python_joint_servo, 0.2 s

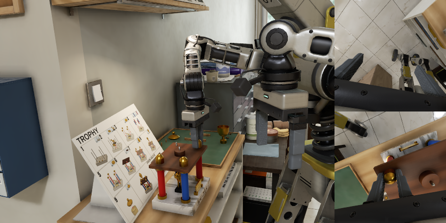R joints 109 30 -115 112 102 -70 -62, 383 -91 168, -2 1 -100, 67 75 0, 24. L joints 138 77 -118 117 -72 102 -140, 342 344 305, 0 0 -100, 0 -100 0, 110. Torso joints 437. Base. Camera 629 843 535, -15 -96 -25, -98 17 -6
right.servo_j([1.902, 0.520, -2.001, 1.954, 1.774, -1.221, -1.080])
right.gripper.move(0.024)
left.servo_j([2.408, 1.340, -2.062, 2.045, -1.261, 1.781, -2.448])
left.gripper.move(0.110)
torso.move(0.437)
base.move(0.000, 0.000, 0.000)

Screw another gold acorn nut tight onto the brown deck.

right.servo_j([1.931, 0.515, -2.034, 1.963, 1.784, -1.186, -0.610])
right.gripper.move(0.019)
